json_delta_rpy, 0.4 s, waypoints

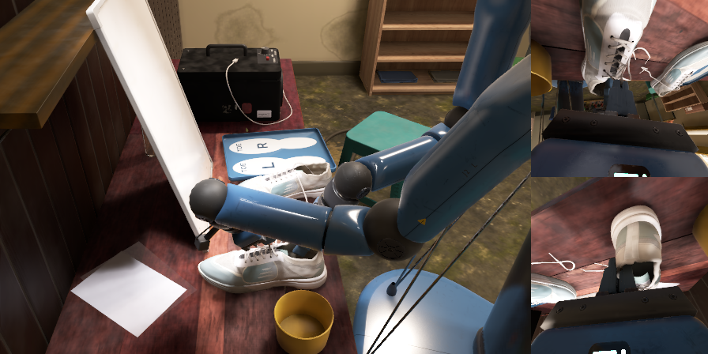R 395 14 58, 42 6 -91, -11 99 2, 8. L 463 61 118, -35 -50 -79, 48 -82 31, 1. Base. Camera 293 772 825, 19 -78 -60, -97 -25 1

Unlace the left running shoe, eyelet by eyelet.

{"right": {"position": {"x": -1.1, "y": -0.7, "z": -4.1}, "rotation": {"roll": -0.2, "pitch": 0.3, "yaw": 0.4}, "grip": 0.00}, "left": {"position": {"x": 26.8, "y": -41.3, "z": 5.9}, "rotation": {"roll": 3.7, "pitch": -12.6, "yaw": -0.5}, "grip": 0.00}, "base": {"forward": 0.1, "left": 0.0, "turn_left": 0.0}}
